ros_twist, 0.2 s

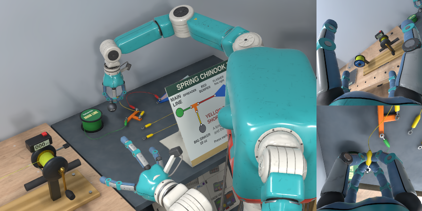R 524 -430 108, 0 0 -100, -12 99 0, 7, tips 0 -12 122, 11 0 122, 0 9 121, -12 0 123. L 394 322 431, 66 -75 -7, -74 -67 5, 126, tips 0 73 123, 73 0 123, 0 -73 123, -73 0 123. Base. Camera 278 1261 1258, 4 -82 -57, -100 -3 -3

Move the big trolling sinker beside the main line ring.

right_twist: {linear: {x: -0.056, y: 0.092, z: 0.004}, angular: {x: 0.00, y: 0.00, z: 0.00}}
right_gripper: {position: 0.000}
right_thumb: {thumb_x: 0.000, thumb_y: 0.000, thumb_z: 0.000}
right_index: {index_x: 0.002, index_y: -0.005, index_z: -0.003}
right_middle: {middle_x: 0.000, middle_y: 0.000, middle_z: 0.000}
right_ring: {ring_x: 0.000, ring_y: 0.000, ring_z: -0.005}
left_twist: {linear: {x: 0.000, y: 0.000, z: 0.000}, angular: {x: 0.00, y: 0.00, z: 0.00}}
left_gripper: {position: 0.126}
left_thumb: {thumb_x: 0.000, thumb_y: 0.000, thumb_z: 0.000}
left_index: {index_x: 0.000, index_y: 0.000, index_z: 0.000}
left_middle: {middle_x: 0.000, middle_y: 0.000, middle_z: 0.000}
left_ring: {ring_x: 0.000, ring_y: 0.000, ring_z: 0.000}
cmd_vel: {linear: {x: 0.000, y: 0.000}, angular: {z: 0.00}}
